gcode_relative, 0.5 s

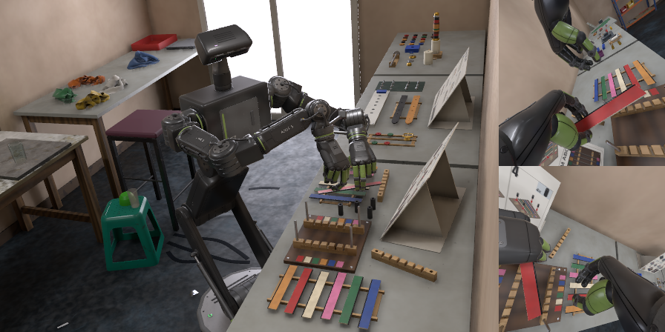R 530 10 271, -25 -14 -96, 97 3 -26, 20, tips 15 29 124, 24 64 125, 6 64 125, -10 40 66, -21 40 60. L 523 134 207, 19 -14 -97, -76 61 -23, 25, tips 15 -26 125, 23 -66 126, 7 -65 126, -10 -41 61, -22 -40 55. Base. Camera 1526 -943 1051, -74 50 -45, 60 79 -13

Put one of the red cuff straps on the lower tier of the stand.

T1 G91 G1 X3.5 Y8.8 Z0.5 A-0.5 B-0.1 C-1.2 S19.8
T2 G91 G1 X20.3 Y-38.5 Z18.1 A-7.2 B-14.6 C11.0 S9.8
